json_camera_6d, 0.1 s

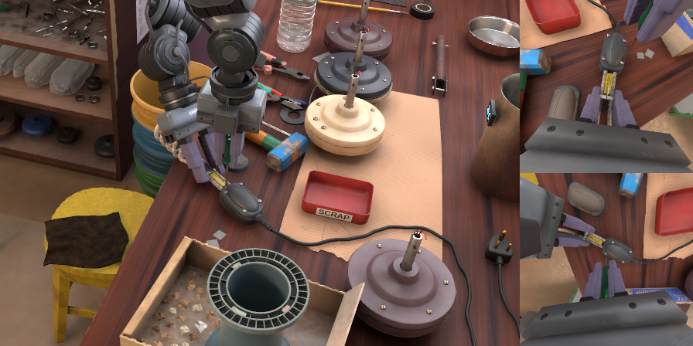R -50 -27 1034, -9 75 66, 98 20 -9, 13. L -88 -2 1137, 35 92 17, -75 39 -54, 25. Camera 782, 9 -74 -66
{"right": {"position": [-0.050, -0.027, 1.034], "rotation": [0.197, -0.637, 0.745, 0.976, 0.196, -0.090], "gripper": 0.013}, "left": {"position": [-0.088, -0.002, 1.137], "rotation": [0.565, -0.061, -0.823, -0.747, 0.387, -0.541], "gripper": 0.025}}

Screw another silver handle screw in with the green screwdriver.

{"right": {"position": [-0.050, -0.027, 1.034], "rotation": [-0.259, -0.659, 0.706, 0.962, -0.110, 0.251], "gripper": 0.000}, "left": {"position": [-0.088, -0.002, 1.137], "rotation": [0.564, -0.059, -0.824, -0.748, 0.386, -0.540], "gripper": 0.000}}
